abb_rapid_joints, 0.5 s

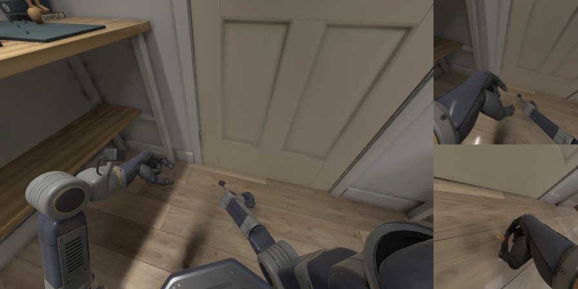R joints -6 23 -8 40 -42 -63 107, 510 -252 42, 7 -3 -100, 31 -95 5, 1, tips 18 34 106, 19 57 108, 7 45 64, -10 42 57, -22 41 52. L joints 26 28 -29 126 43 -94 48, 429 52 504, 0 -71 -70, -100 0 0, 23, tips 15 -20 124, 15 -74 126, 6 -43 74, -10 -40 66, -22 -39 59. Torso joints 29. Base. Camera 113 -18 896, 71 -16 -69, -21 -98 0
T_ROB_R: MoveAbsJ [-6.5,22.8,-7.7,39.6,-41.9,-62.7,106.8], vmax, fine, tool0;
T_ROB_R: g_MoveTo 1.3;
T_ROB_R: Set_thumb [18.1,34.3,105.8];
T_ROB_R: Set_index [19.2,56.6,108.0];
T_ROB_R: Set_middle [6.6,44.7,64.4];
T_ROB_R: Set_ring [-10.3,42.4,57.3];
T_ROB_R: Set_little [-21.8,41.4,52.4];
T_ROB_L: MoveAbsJ [25.7,27.5,-29.1,126.4,42.5,-94.1,48.4], vmax, fine, tool0;
T_ROB_L: g_MoveTo 23.3;
T_ROB_L: Set_thumb [14.8,-20.1,124.1];
T_ROB_L: Set_index [15.2,-73.5,125.6];
T_ROB_L: Set_middle [5.9,-43.2,74.1];
T_ROB_L: Set_ring [-9.6,-40.3,66.2];
T_ROB_L: Set_little [-21.7,-38.9,59.2];
Set_torso [29.4];
Set_base [0.0,0.0,0.0];

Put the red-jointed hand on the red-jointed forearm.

T_ROB_R: MoveAbsJ [-6.3,21.5,-7.4,44.1,-41.2,-65.0,104.2], vmax, fine, tool0;
T_ROB_R: g_MoveTo 0.0;
T_ROB_R: Set_thumb [18.3,35.9,104.3];
T_ROB_R: Set_index [19.9,51.8,105.4];
T_ROB_R: Set_middle [6.6,44.9,65.0];
T_ROB_R: Set_ring [-10.5,42.7,57.1];
T_ROB_R: Set_little [-21.5,41.4,52.5];
T_ROB_L: MoveAbsJ [25.7,27.5,-29.1,126.5,42.6,-94.2,48.5], vmax, fine, tool0;
T_ROB_L: Set_thumb [14.8,-19.5,124.4];
T_ROB_L: Set_index [15.1,-73.0,125.6];
T_ROB_L: Set_middle [5.8,-43.4,74.4];
T_ROB_L: Set_ring [-9.6,-40.3,66.3];
T_ROB_L: Set_little [-21.5,-38.9,58.9];
Set_base [-0.1,0.0,0.0];
